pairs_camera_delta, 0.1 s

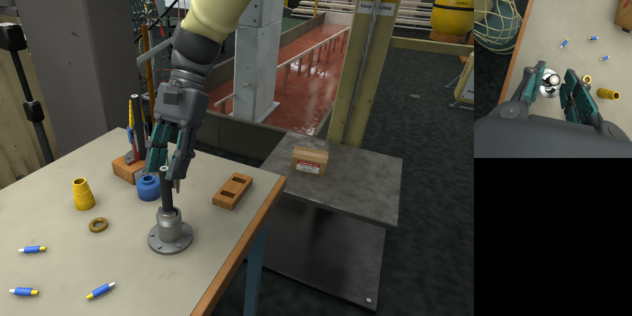R -131 15 590, -26 96 8, -90 -27 35, 37. Camera 513, 4 -85 -53

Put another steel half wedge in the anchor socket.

position x=-2 y=+1 z=-3 rotation rx=+0.0 ry=-0.1 rz=+0.0 grip=-37
